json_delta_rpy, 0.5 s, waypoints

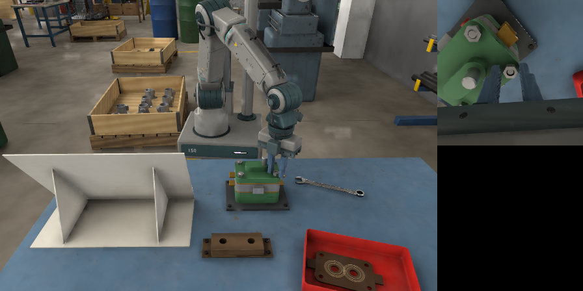R 494 248 121, 0 0 -100, 51 86 0, 24. Base. Camera 1234 164 635, -86 -10 -51, -11 99 -1

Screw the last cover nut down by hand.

{"arm": {"position": {"x": 0.0, "y": 0.1, "z": -0.2}, "rotation": {"roll": -0.1, "pitch": 0.3, "yaw": 24.8}, "grip": 0.00}}
